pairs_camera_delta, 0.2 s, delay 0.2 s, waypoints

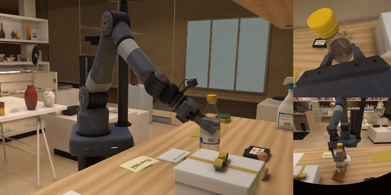R 210 97 897, 78 62 -12, -26 14 -95, 59. Camera 1276, 2 -99 -15

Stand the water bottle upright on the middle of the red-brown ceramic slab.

position x=+0 y=+10 z=+2 grip=-2
